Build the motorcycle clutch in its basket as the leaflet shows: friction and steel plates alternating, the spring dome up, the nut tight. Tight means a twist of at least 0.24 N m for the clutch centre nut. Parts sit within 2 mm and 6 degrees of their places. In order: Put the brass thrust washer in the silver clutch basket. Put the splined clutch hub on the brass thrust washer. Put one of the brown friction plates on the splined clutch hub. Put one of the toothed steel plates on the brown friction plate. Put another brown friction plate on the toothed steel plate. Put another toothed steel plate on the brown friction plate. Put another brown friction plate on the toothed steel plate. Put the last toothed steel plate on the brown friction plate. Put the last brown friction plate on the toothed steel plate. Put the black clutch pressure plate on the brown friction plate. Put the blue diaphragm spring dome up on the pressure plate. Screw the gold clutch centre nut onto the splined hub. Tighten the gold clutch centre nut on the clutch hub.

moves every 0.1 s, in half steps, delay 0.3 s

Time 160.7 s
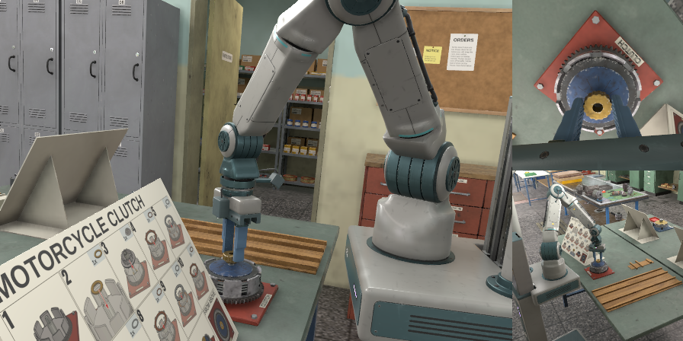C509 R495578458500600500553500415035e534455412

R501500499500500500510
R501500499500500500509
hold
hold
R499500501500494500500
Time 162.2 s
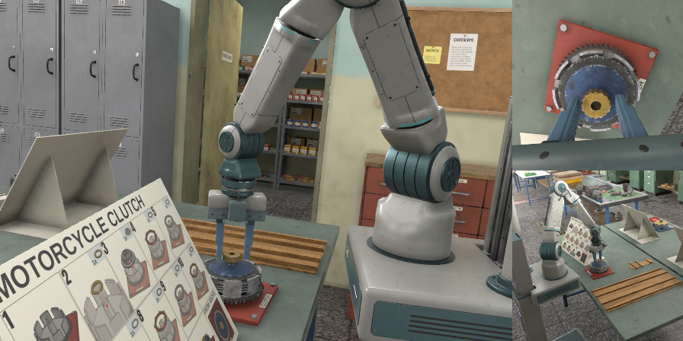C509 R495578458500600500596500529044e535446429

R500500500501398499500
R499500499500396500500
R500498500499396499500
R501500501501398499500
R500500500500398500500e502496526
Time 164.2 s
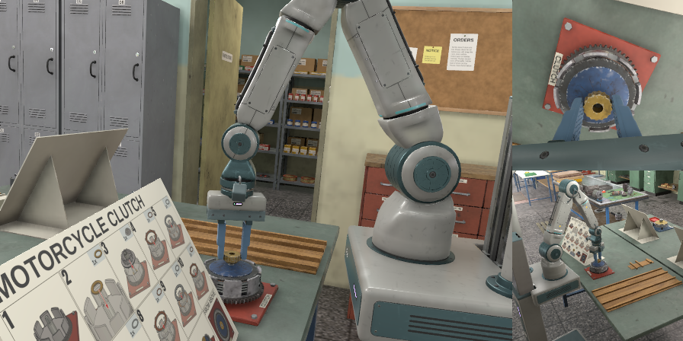C509 R495578458500600500401500483035e536442456

R501500501500544500500
R501500501500584500500e498500472
R501500501500600500500
R504500502500604500500
R504500502500606500500
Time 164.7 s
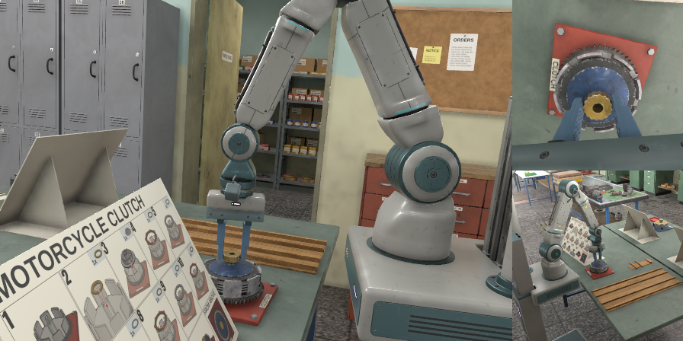C509 R495578458500600500403500525035e536442453

R504500502500606500500
R506500500500604500500
R504500499500604500500e500504462
R506500500500606500500
R506500500500606500500
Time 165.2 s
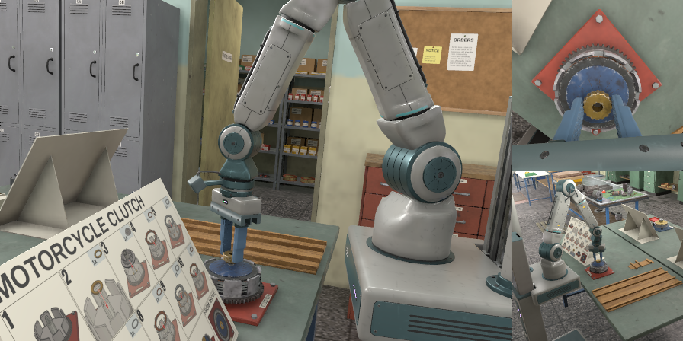C509 R495578458500600500457500590035e535442446

R506500500500604500500
R504500499500604500500
R504500499499606501500
R504500499499606501500e498512458
R504500499497604500500
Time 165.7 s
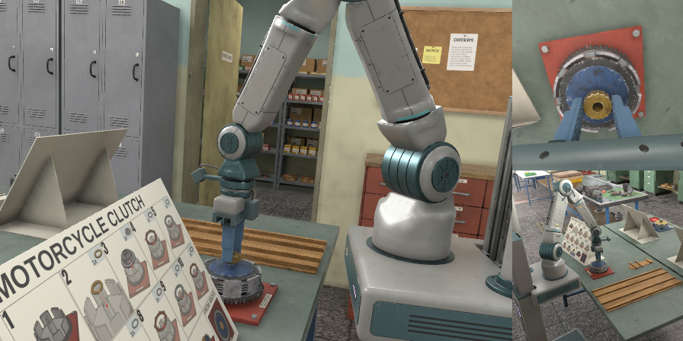C509 R495578458500600501552500586035e535444436

R504500499497604500500
R504500499500606500500
R504500499500606500500
R504500499499604501500
R504500499501604501500e500524450
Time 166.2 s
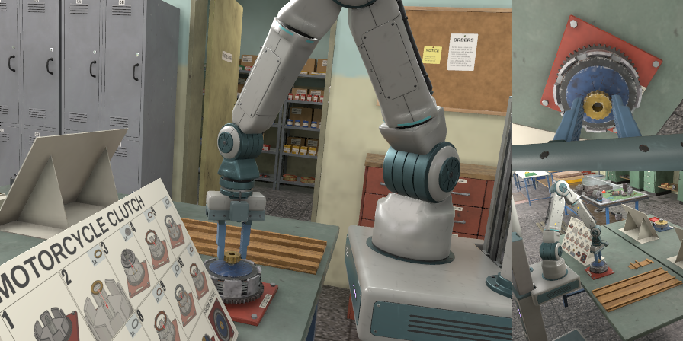C509 R495578458500600500600500494035e534448425

R504500499501606501500
R504500499501598501500
R503500500500562500500
hold
hold
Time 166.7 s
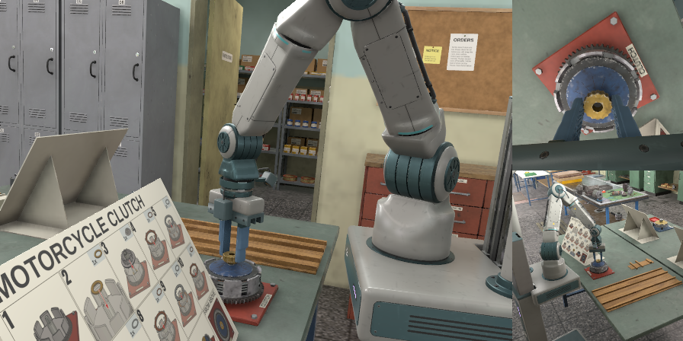C509 R495578458500600500561500421035e533454413

hold
R503498500500502500510
R503498500500502500509
hold
R500500500
R500500500500476500500e501498504
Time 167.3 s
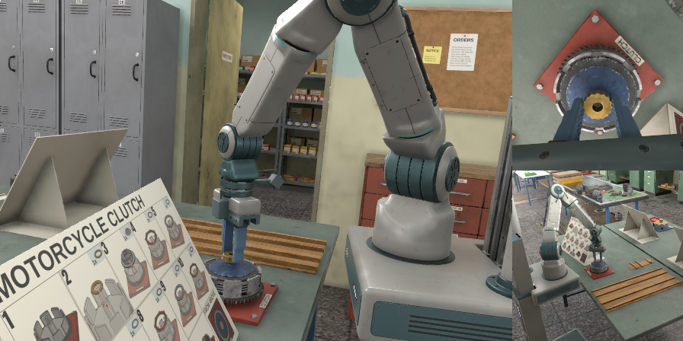C509 R495578458500600500553500415043e533455412

R500500500500434500500
R500500500500406500500
R500500500500398500500
R500500500500398500500
R500500500500398500500e500482538
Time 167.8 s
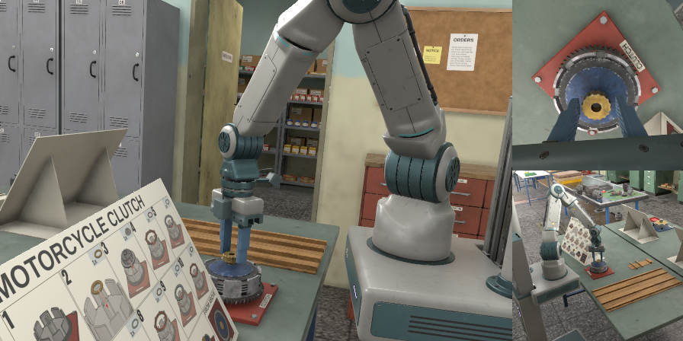C509 R496578458500600500583500444044e534452417

R500500500500396497500
R499500499500396497500
R499498499500398500500
R500498500500398500500
R501500501500398500500
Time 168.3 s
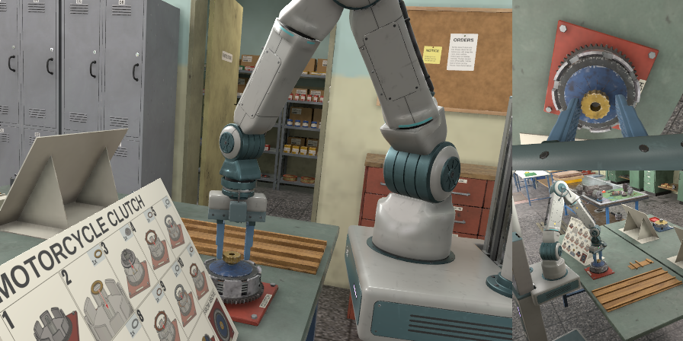C509 R496578458500600500596500529044e534447428

R500500500500398500500
R500500500501396499500
R500500500501396499500
R499500499499398499500e501496527
R500500500499398499500
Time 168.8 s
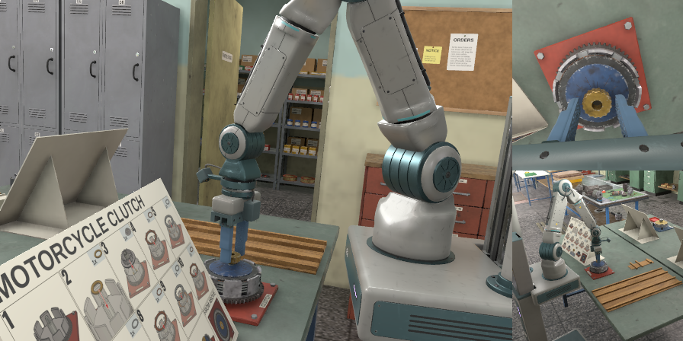C509 R496578458500600500520500598044e535443440

R500500500500398500500
R500500500500398500500
R500500500500398500500
R500498500500398500500
R500498500500398500500
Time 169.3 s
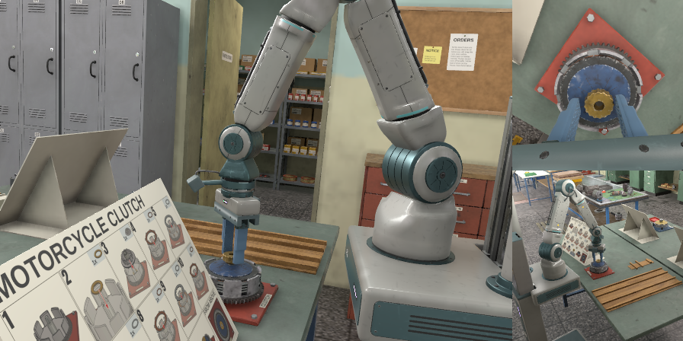C509 R495578458500600500437500578044e535442448

R500500500500398500500
R500500500500420500500
R500500500500462500500
hold
hold
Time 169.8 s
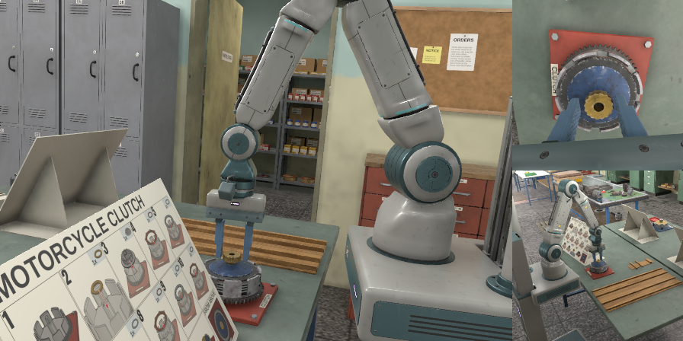C509 R495578458500600500400500493044e536442456

R501500499500500500460
R501500499500500500460
R503500500500500500465
hold
R503500500500524500500
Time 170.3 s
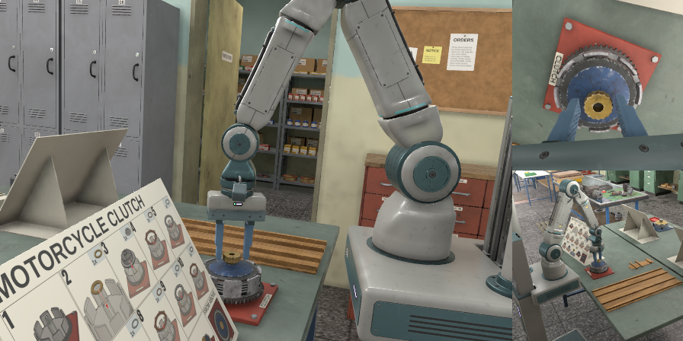C509 R495578458500600500401500483035e536442456

R503500500500566500500e498500474
R503500500500596500500
R503500500500604500500
R504500502500604500500
R504500502500604500500
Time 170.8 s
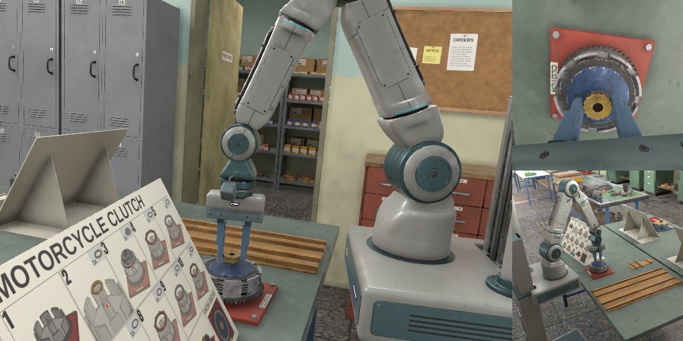C509 R495578458500600500406500534035e535442452

R504500502500606500500
R506500500500606500500
R506500500500606500500
R506500500500606500500e498508460
R506500500499606499500
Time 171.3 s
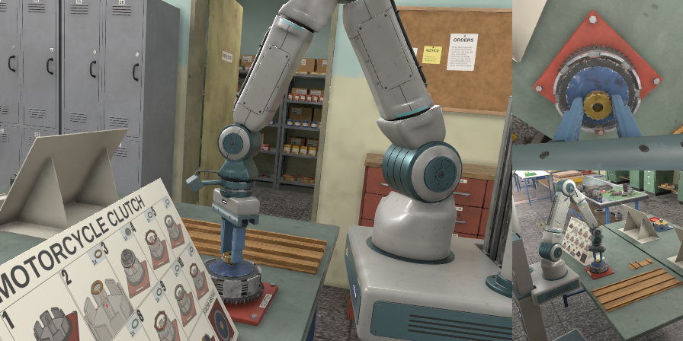C509 R495578458500600500467500594035e535443445

R506500500499604499500
R503500500500604500500
R503500500500606500500
R503500500499606501500e498514458
R503500500499604501500
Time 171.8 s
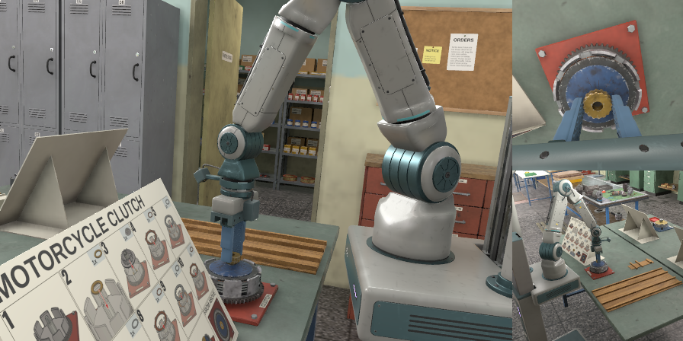C509 R495578458500600500560500580035e535445435

R503500500500604500500
R503500500500606500500
R504500502501606501500
R504500502501606501500
R504500502500606503500
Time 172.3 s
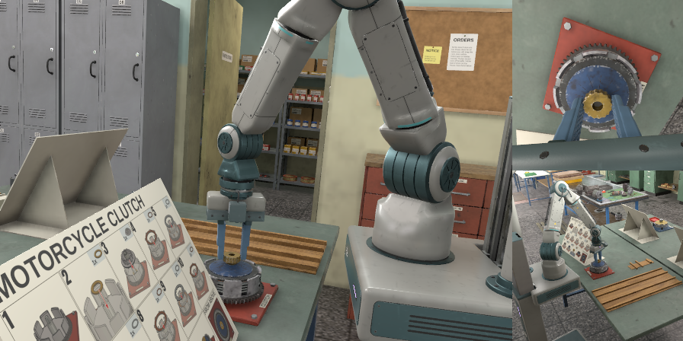C509 R495578458500600500600500495035e534449424

R504500502500604503500e497528450
R504500502500582500500
R504500502501540499500
hold
hold
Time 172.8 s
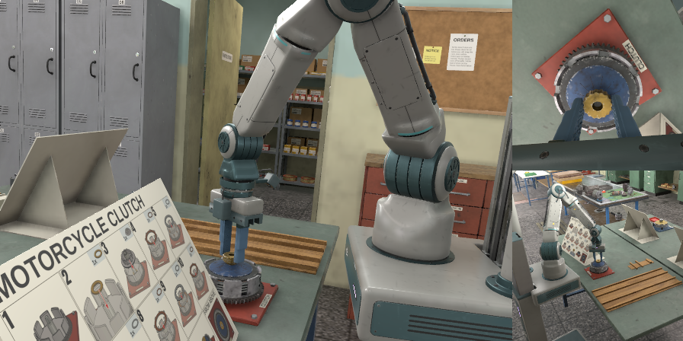C509 R495578458500600500557500418035e533455412

R500500500500500500500
hold
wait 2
R501500501500500500510
R501500501500500500509
R500500500500498500500
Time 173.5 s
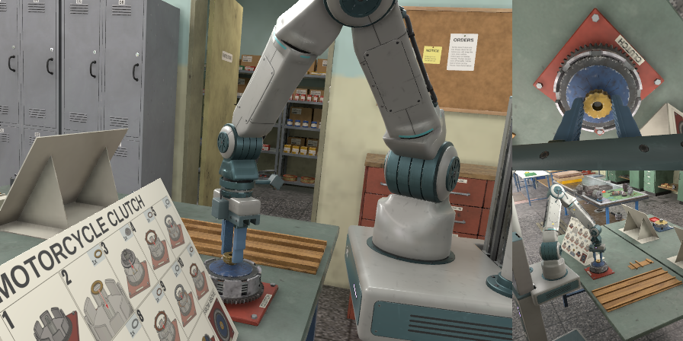C509 R495578458500600500553500415035e533456411

R501500499500466500500
R503500500501424499500
R503500503501404499500
R500498500500398500500
R499498499500396500500e503478541
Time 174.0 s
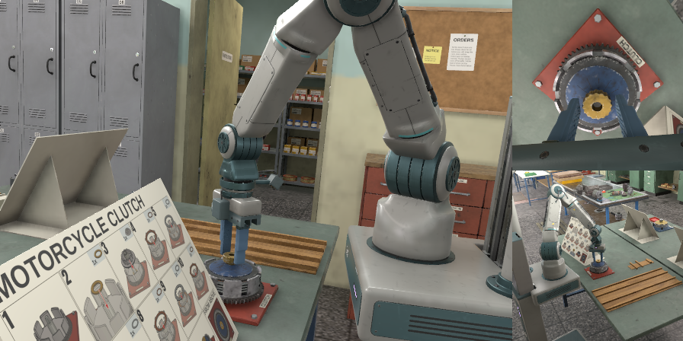C509 R495578458500600500568500427044e533453415

R500500500500396500500
R500500500500398497500
R499500501500398497500
R499500501500398500500
R500500500500398500500
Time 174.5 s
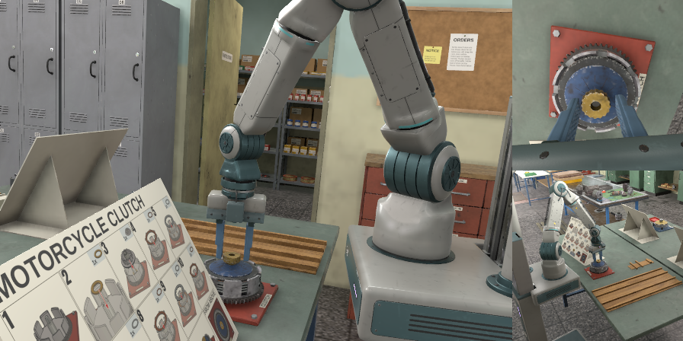C509 R496578458500600500597500525044e534447427

R501500499500398500500e503492533
R500500500500396500500
R500498500500396497500
R500498500501398499500
R500500500500398500500
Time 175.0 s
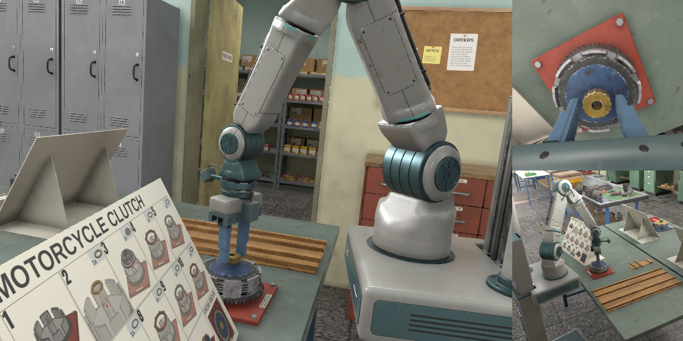C509 R496579458500600500542500591044e535444438

R501500499500398500500
R500500500500398500500
R500500500500398500500
R499500499500398500500e501498524
R500500500501398499500
